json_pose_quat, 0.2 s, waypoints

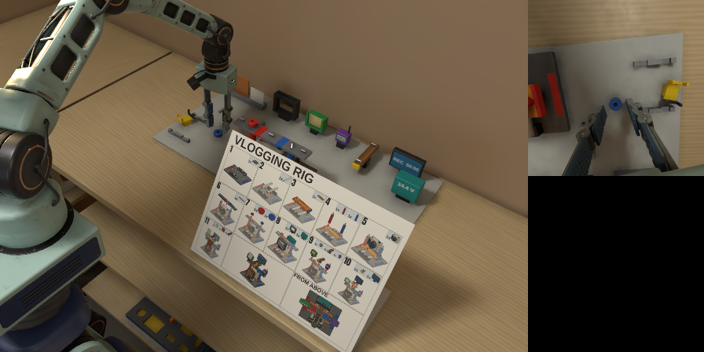R 641 93 56, 0 -1 -100, -17 98 -1, 41. Base. Camera -198 -658 912, 60 41 -69, 61 -79 5
{"arm": {"position": [0.641, 0.093, 0.056], "rotation": [0.001, -0.088, 0.996, -0.004], "gripper": 0.041}, "base": [0.000, 0.000, 0.000]}

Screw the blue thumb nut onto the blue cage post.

{"arm": {"position": [0.641, 0.093, 0.050]}}
